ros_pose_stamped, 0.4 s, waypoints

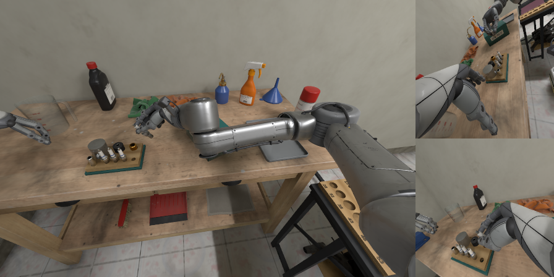R 575 143 318, -4 82 -57, 99 10 7, 6, tips 17 40 134, 26 62 135, 7 63 135, -11 46 60. L 539 474 303, 1 0 -100, -58 82 -1, 104, tips 9 10 133, 25 -112 135, 6 -113 135, -11 -113 131. Base. Head -8 42. Camera 138 -9 646, 73 -10 -67, -14 -99 0
right_pose: {position: {x: 0.5748, y: 0.1427, z: 0.3177}, orientation: {x: -0.584, y: -0.667, z: -0.331, w: 0.321}}
right_gripper: {position: 0.0064}
right_thumb: {thumb_x: 0.0168, thumb_y: 0.0400, thumb_z: 0.1343}
right_index: {index_x: 0.0262, index_y: 0.0624, index_z: 0.1352}
right_middle: {middle_x: 0.0070, middle_y: 0.0629, middle_z: 0.1351}
right_ring: {ring_x: -0.0106, ring_y: 0.0461, ring_z: 0.0604}
left_pose: {position: {x: 0.5389, y: 0.4744, z: 0.3025}, orientation: {x: -0.302, y: 0.953, z: -0.002, w: 0.002}}
left_gripper: {position: 0.1037}
left_thumb: {thumb_x: 0.0088, thumb_y: 0.0100, thumb_z: 0.1331}
left_index: {index_x: 0.0249, index_y: -0.1124, index_z: 0.1349}
left_middle: {middle_x: 0.0065, middle_y: -0.1126, middle_z: 0.1353}
left_ring: {ring_x: -0.0114, ring_y: -0.1132, ring_z: 0.1313}
base: {forward: 0.0000, left: 0.0000, turn_left: 0.000}
head: {pan: -0.138, tilt: 0.734}

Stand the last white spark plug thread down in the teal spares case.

right_pose: {position: {x: 0.5702, y: 0.1645, z: 0.3055}, orientation: {x: -0.615, y: -0.505, z: -0.483, w: 0.365}}
right_gripper: {position: 0.0000}
right_thumb: {thumb_x: 0.0173, thumb_y: 0.0570, thumb_z: 0.1283}
right_index: {index_x: 0.0239, index_y: 0.0538, index_z: 0.1324}
right_middle: {middle_x: 0.0063, middle_y: 0.0541, middle_z: 0.1312}
left_thumb: {thumb_x: 0.0088, thumb_y: 0.0099, thumb_z: 0.1331}
base: {forward: 0.0000, left: 0.0001, turn_left: 0.000}
